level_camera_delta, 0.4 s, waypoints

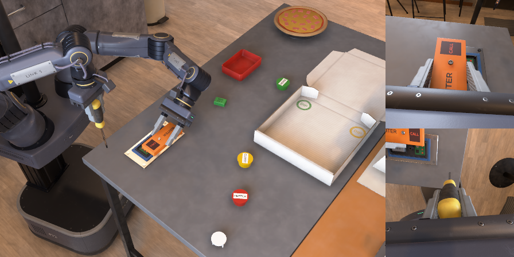R -311 848 849, 0 100 0, -50 0 -87, 29. L -142 1020 901, -54 57 -62, -75 0 66, 56. Camera 1085, -3 74 68, 100 4 0

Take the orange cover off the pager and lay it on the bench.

R500500500500500500471 L550516456501500499490
